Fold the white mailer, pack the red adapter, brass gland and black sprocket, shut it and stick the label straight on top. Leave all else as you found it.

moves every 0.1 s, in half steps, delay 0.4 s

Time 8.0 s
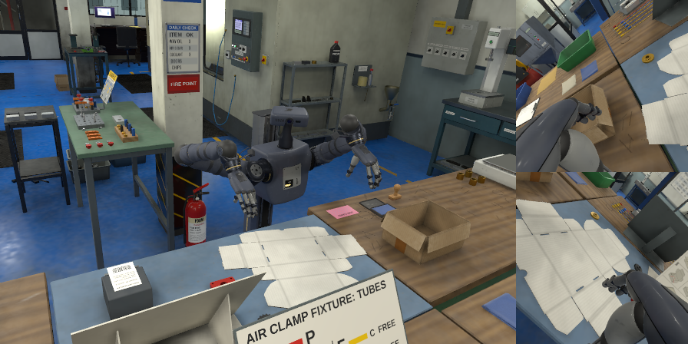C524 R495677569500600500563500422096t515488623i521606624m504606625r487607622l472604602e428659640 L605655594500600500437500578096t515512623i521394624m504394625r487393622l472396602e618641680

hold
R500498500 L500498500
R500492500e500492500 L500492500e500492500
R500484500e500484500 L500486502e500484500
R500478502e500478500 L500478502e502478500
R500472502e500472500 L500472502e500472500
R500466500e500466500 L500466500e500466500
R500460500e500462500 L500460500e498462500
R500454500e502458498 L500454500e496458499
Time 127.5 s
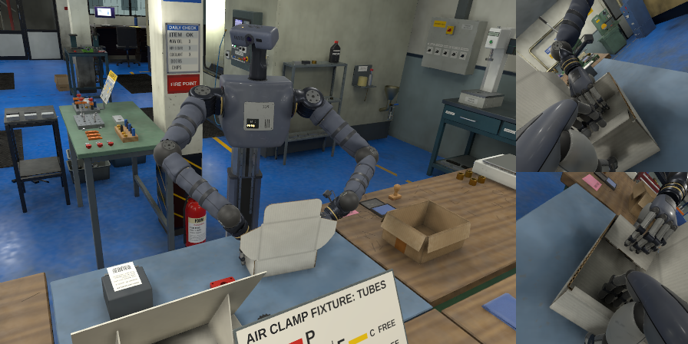C524 R506707528497600498594504534054t515512624i521581625m504581625r488581621l472583609e428626559 L548698546474596490590528534045t515481624i521422625m504420625r488423622l472422609e617642624

L509514484478498484500t500496500m500503500r500502500l500502500
Ri501496500 L510518488473498481500t500496500i499505500r500503500l500503500
L509518492469498478500t500496500m500503500r500503500
Rm500502501 L507516494469496478500t500496499i500505499m500503500r500503500l500503500
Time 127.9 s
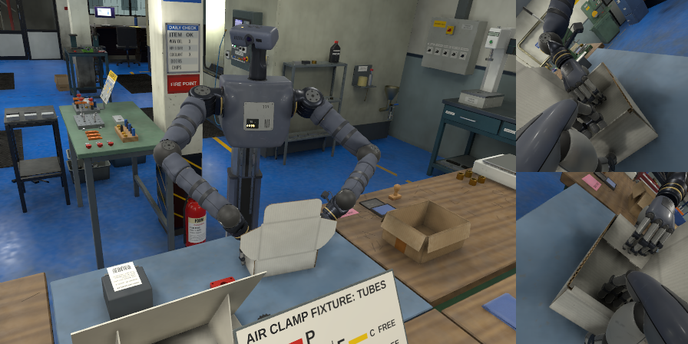C524 R505707528497600498594503534055t515512624i521582625m504582625r488581621l472583609e428626559 L550700544485597483593520532039t515477624i521424625m504422625r488427622l472425609e619640624

L507516494467498480500t500495499i500507499m500503500r500503500l500503500
Ri500496501 L509516494468498482500t500495499i500508499m500503500r500503500
L509512494477498487500t500495499i500508499
Lt501495499i500510499m500503500l501502500
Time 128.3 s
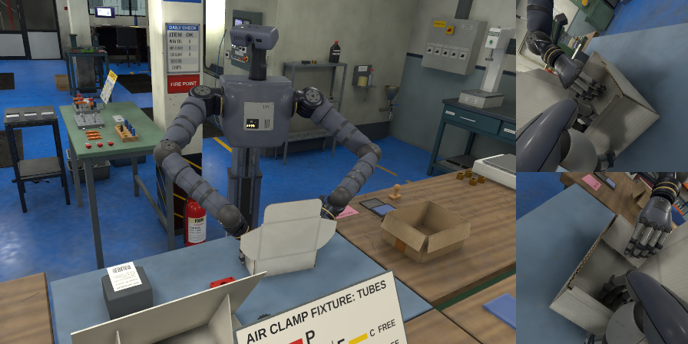C524 R506707528497600498594503534055t515512624i522582625m504582625r488581621l472583609e428626559 L552703541501591460595512530031t515472624i521426626m504426625r488430622l472428609e620640627

L509504494t501494498i499511498m500503499r500502500
L507502494500498498500t500494498i499511498m500504499
Ri500496500m500501501 L507500494t500492498i499512498m500504499l500502500
L507498494t500492498i499513498r500502500
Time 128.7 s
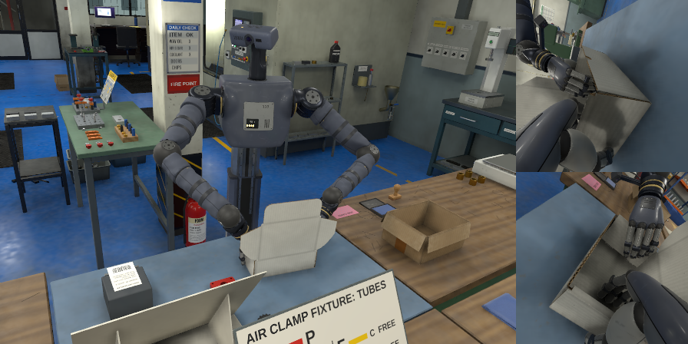C524 R505707528497600498594503534055t515512624i521582626m504582626r488581621l472583609e428626559 L553703541509583445595509529025t516467623i521427625m504428625r488433622l472430609e620643632

Lt500490497m500504499
Ri500496500 L507498494t500489497i499514497m500505499r500503499l500501500
Ri500496500 Lt500488496i500515496r500504499l500501500
Lt501487496i500516496m500506499
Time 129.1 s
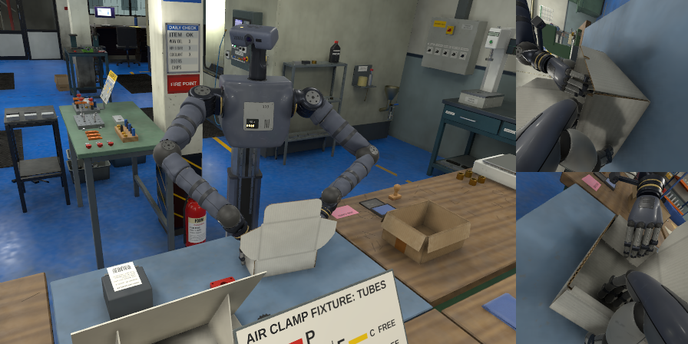C524 R505707528497600498594503534055t515512624i521582626m504582626r488581621l472583609e428626559 L553703541509582444595509529022t516466622i521428626m504430625r488434622l473433609e620644632

Lt501486495i499516496m500506498l500502500
Rm501501501 Lt501485494i499517496m500506498
Ri500496500 L505496495t501484494m500506498r500504499
L505492495t501483493i499517495m500506498
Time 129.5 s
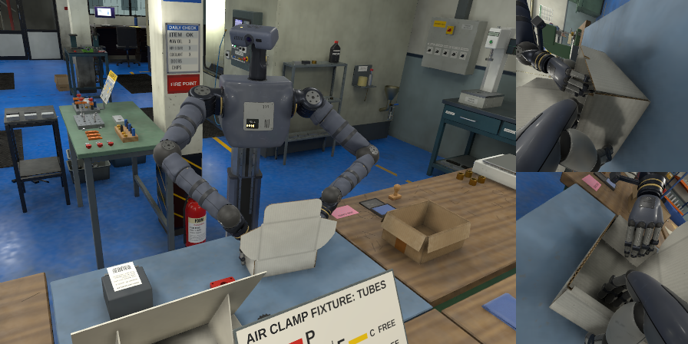C524 R506707528497600498594503534054t515512624i521581625m504581625r488581621l472583609e428626559 L553703541510582444595509529019t516465623i521429626m504431625r488435622l472434609e620644632

L505490493t501482493i499517495m500506498l500501500
Lt501481492i499518495m500507498r500504499
Lt501480492
Lt501479491i499519494m500507498r501505499l500501500
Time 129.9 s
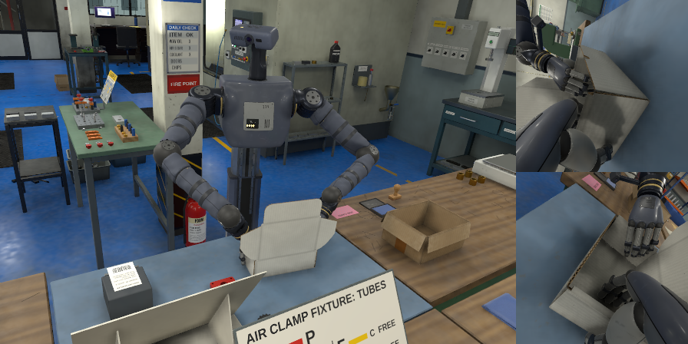C524 R506707528497600498594503534054t515512624i521581625m504581625r488581621l472583609e428626559 L554703541510582444595508529016t516463622i522431626m504433625r487436622l472436609e620643632

Ri499496500 Lt501477490i499519494m501508498
hold
Lt501475488i499520493m500508497r500506498l500501500
Lt501474488i499520493m500509497l500502500
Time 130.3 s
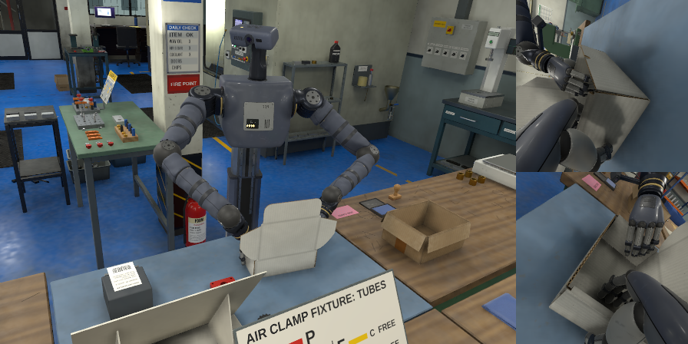C524 R506707528497600498594503534054t515512624i522581625m504581625r488581621l472583609e427626559 L554703541510583445595508529014t516462622i521433626m504434625r487437622l472437609e620643632

L501502494
L501512494
Rt500500501m501502501 L501510496
Lr501505498l501503499
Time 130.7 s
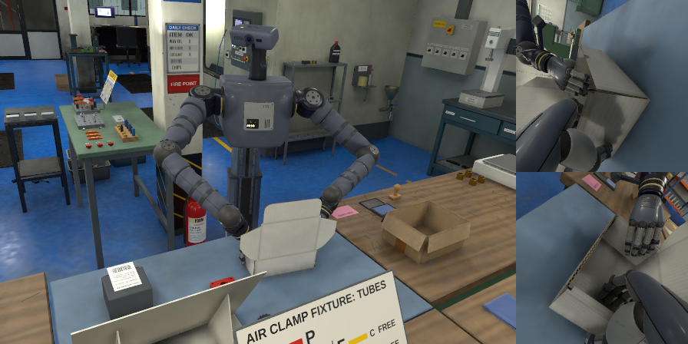C524 R506707528497600498594503534054t515512624i521581625m504581625r488581621l472583609e427626559 L554703541510583445595508529011t516461622i522434626m504435625r488437622l472438609e620643632

L499508494
L499508494
Rt500499500 L499508494502500502500
Rt500504499m500499500r500494500l500494500
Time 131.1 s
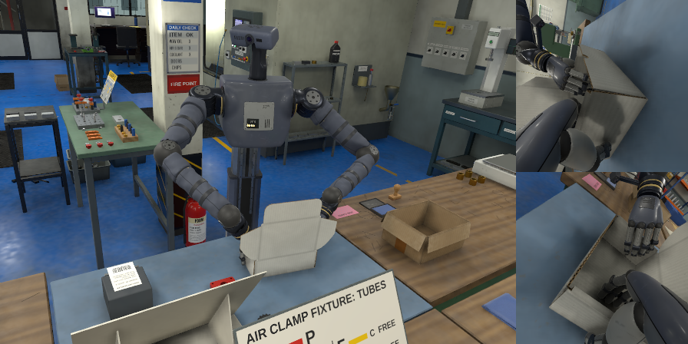C524 R506707528497600498594503534054t515512625i521581625m504581625r488581621l472583609e428626559 L554704541510582444595508529007t515460622i522437625m504437625r487438621l472439609e620644633

Rt501507499m500498500
hold
Rt500506499i500494500m500497500r500497500l500497500 L499520494t502481492i498513496m500505498r500504499l501502500
L499536494t501485494i498512497m500504499
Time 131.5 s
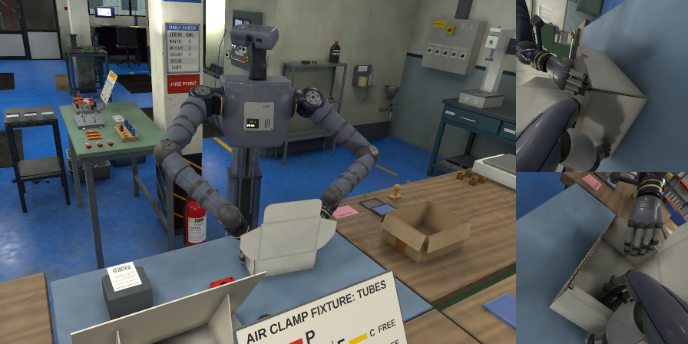C524 R506707528497600498594503534055t515511625i521581625m504581625r488581621l472583609e428626559 L554704541510582444595508529007t515460622i522438625m504438625r488438621l472439609e620643632

L499550494t502487495i499509497m500502499r500503499
Rt501503500i501495500 L499556494m500502499r500501500
Rt501502500i501496500 L503556495t504486495
Rt501501500 Lt505486495i500503499l500499500
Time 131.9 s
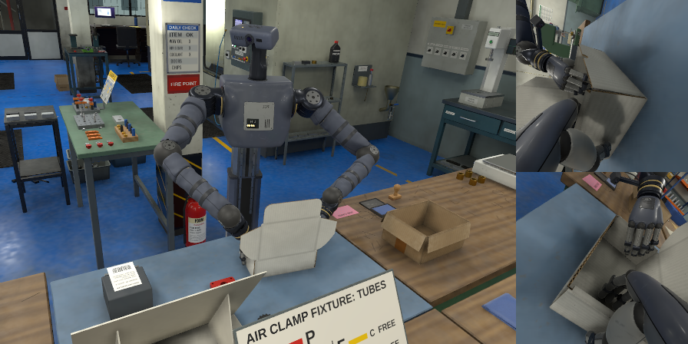C524 R505707528497600498594504534051t515515624i520581625m504580625r488575622l472577609e428626559 L554704541510582443595509529005t514460622i521440625m504439624r488439621l472439609e620644632

Rt501500500i501496500m500500501 Lt505486495m500499500
hold
Rt501500500m500501500 Lt505486496
Rt501500500i501497501 Ll500501500
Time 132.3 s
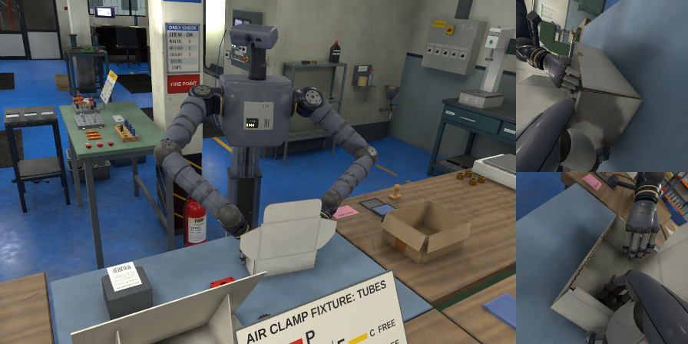C524 R505707529497600498594504534051t514515624i520582625m504579625r488574622l472576609e428626559 L554707541509583445595510530006t511463623i521444623m504441623r488441621l473441609e619645631

L505542497t505487496
L505522497
Rt500499500 L505500497i500502500
Ri501498500m500501500r500502500l500503500 L503494495498504498500t505486496i500504499m500501501l500501500
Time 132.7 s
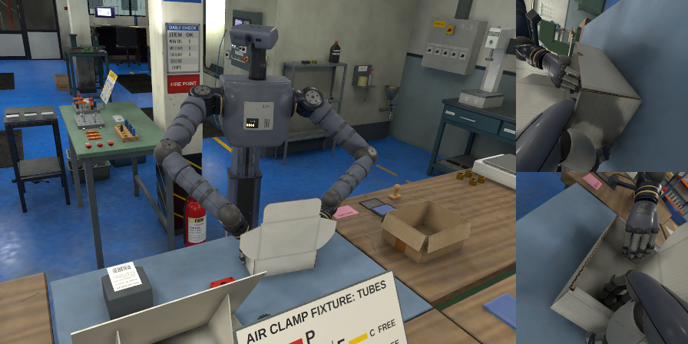C524 R505707529497600497594504534052t515514624i520582624m504579625r488574622l472576609e428626559 L553707541509583445595510530007t511464623i521444623m504440623r488441621l473440609e619645631

R490524500t500498500i501500500m500503500r500506500l500506500 L501492494
R490486500t500495501i500504501m500507501r500512500l500509500 L499492496t502487496i499506498
R490440500t500495500l501507500e479448490 L499492496t501489496
R494398499498504502500t500496500e469428488 L500494500t500496499i500502500l500501500
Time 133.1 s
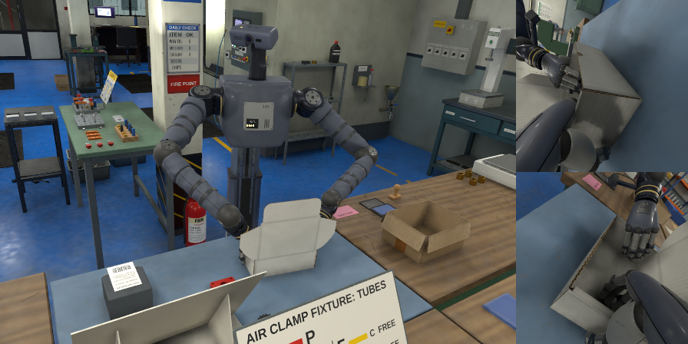C524 R505707528497600499594503534053t515513624i521582625m504579625r488574622l472576609e427626559 L554707541510583446595508530006t513463623i521442624m504440623r488441621l473441609e619644631

R491390504500510500500l500502500 L498496502t500501500i501500500m500500499l500500499
R483408508502514498500l499503500 Lt500502500i501498500m500498500r500498500l500498500
R477432505501518496500 L498496502t500499500i500500499m500500499r500501500l500501500
R469460498501526496500 L498482500509500504500t500499499i500499500m500499500r500499500l500499500
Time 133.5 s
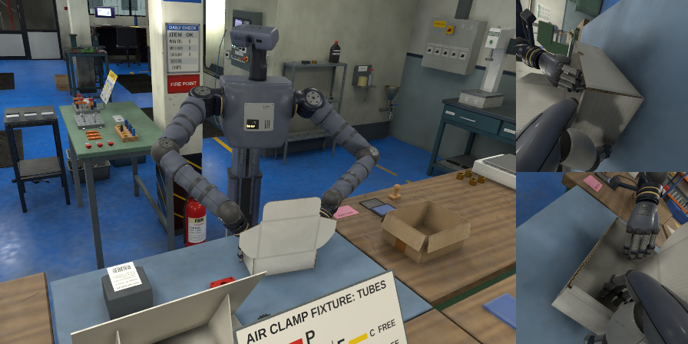C524 R504699528495600498594506534062t515508625i521586626m504586626r488585622l473586609e423617558 L554705539510583445595508529006t514462623i521442624m504440624r488440621l472440609e620643632

R464482495502534498500 L498464502518500506500t500502499i500497500m500497500r500497500l500497500
R458494497502538498500e450478523 L497452505522498508500t501511500i500490501m500492501r500491500l500490500
R456494495500538498500e450476525 L498452509522496510500t501508500i500496500m500497501r500496500l500494500
R452494494500536498500e452478526 L497448513519486512500t501510501i500492501m500493501r500492500l500490500
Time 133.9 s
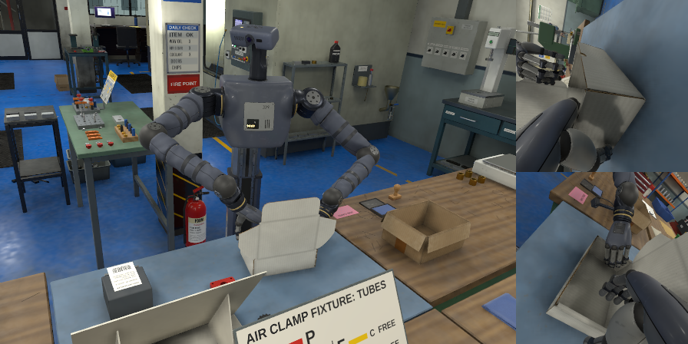C524 R500680529497600499597504522064t515507624i521586626m504586626r488586621l472589609e412609560 L554704540509583445595508529009t514464624i521441624m504440624r488440621l473440609e621642631

R451496492500536498500e455482528 L496446519517474511500t500504501i500497501m500496501r500496500l500495500
R453498492500538498500 L495448524517470511500t500506501i500494501m500493501r500494501l500494500
R455498491500538498500 L499452523515468511500t500503500m500497500r500497501l500498500
R459500490500538498500 L504464518515468511500t500504500i499495500m500496500r500496500l500496500
